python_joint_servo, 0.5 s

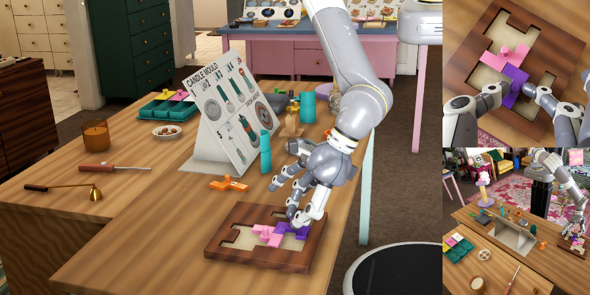R joints -38 77 43 101 79 -68 56, 340 544 49, 47 22 -86, 46 -89 3, 19, tips 0 -22 176, 30 105 170, 0 20 178, -30 105 171. Torso joints 886. Base. Camera 115 1490 613, 35 -86 -38, -93 -35 -6
arm.servo_j([-0.671, 1.353, 0.745, 1.768, 1.370, -1.185, 0.978])
arm.gripper.move(0.019)
arm.move_thumb(0.000, -0.022, 0.176)
arm.move_index(0.030, 0.105, 0.170)
arm.move_middle(0.000, 0.020, 0.178)
arm.move_ring(-0.030, 0.105, 0.171)
torso.move(0.886)
base.move(0.000, 0.000, 0.000)

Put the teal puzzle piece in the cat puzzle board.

arm.servo_j([-0.621, 1.256, 0.774, 1.869, 1.455, -1.217, 1.012])
arm.gripper.move(0.036)
arm.move_thumb(0.000, -0.031, 0.176)
arm.move_index(0.030, 0.122, 0.159)
arm.move_middle(0.000, 0.029, 0.178)
arm.move_ring(-0.030, 0.124, 0.157)
